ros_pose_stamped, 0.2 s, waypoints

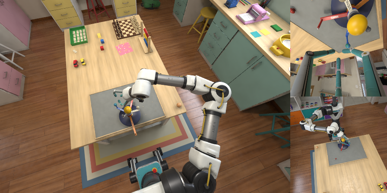R 634 46 197, 39 47 -79, -44 85 28, 29, tips 0 -21 199, 18 10 199, -18 10 199. Base. Camera 263 -24 927, 40 -13 -91, -31 -95 0
pose: {position: {x: 0.6340, y: 0.0457, z: 0.1975}, orientation: {x: -0.185, y: 0.929, z: 0.203, w: 0.249}}
gripper: {position: 0.0288}
thumb: {thumb_x: 0.0000, thumb_y: -0.0206, thumb_z: 0.1991}
index: {index_x: 0.0181, index_y: 0.0101, index_z: 0.1990}
middle: {middle_x: -0.0183, middle_y: 0.0103, middle_z: 0.1995}
base: {forward: 0.0000, left: 0.0000, turn_left: 0.000}

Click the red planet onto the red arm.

pose: {position: {x: 0.6663, y: -0.0115, z: 0.2042}, orientation: {x: -0.110, y: 0.944, z: 0.181, w: 0.252}}
gripper: {position: 0.0304}
thumb: {thumb_x: 0.0000, thumb_y: -0.0213, thumb_z: 0.1991}
index: {index_x: 0.0180, index_y: 0.0099, index_z: 0.1991}
middle: {middle_x: -0.0188, middle_y: 0.0104, middle_z: 0.1995}
base: {forward: -0.0001, left: 0.0001, turn_left: 0.000}
